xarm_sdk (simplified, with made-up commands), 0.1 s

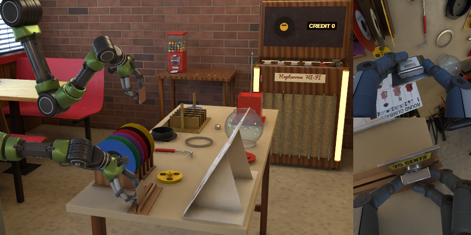R 640 -34 39, 63 2 -78, -11 -99 -11, 26, tips 0 -23 143, 12 34 147, -12 6 140. L 524 298 312, 25 27 -93, 16 94 32, 31, tips 0 25 145, 12 -15 144, -12 -31 147. Base. Camera 1174 -1216 690, -29 91 -28, 95 30 -2
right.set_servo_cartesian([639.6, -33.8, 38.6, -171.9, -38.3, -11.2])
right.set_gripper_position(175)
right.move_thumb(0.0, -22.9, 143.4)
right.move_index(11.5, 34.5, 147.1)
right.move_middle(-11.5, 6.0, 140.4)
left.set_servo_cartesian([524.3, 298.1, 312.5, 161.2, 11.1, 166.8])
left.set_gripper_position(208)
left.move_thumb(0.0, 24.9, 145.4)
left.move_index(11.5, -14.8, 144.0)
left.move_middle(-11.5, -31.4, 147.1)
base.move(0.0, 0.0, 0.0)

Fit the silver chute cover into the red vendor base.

right.set_servo_cartesian([639.1, -33.8, 48.3, -171.8, -38.2, -11.2])
right.set_gripper_position(78)
right.move_thumb(0.0, -1.2, 135.2)
right.move_index(11.5, 1.6, 137.2)
right.move_middle(-11.5, 5.6, 140.3)
left.set_servo_cartesian([524.2, 297.8, 312.9, 161.2, 11.1, 166.8])
left.set_gripper_position(107)
left.move_thumb(0.0, 12.9, 142.4)
left.move_index(11.5, -13.8, 144.0)
left.move_middle(-11.5, -10.4, 141.1)
base.move(0.0, 0.1, 0.0)
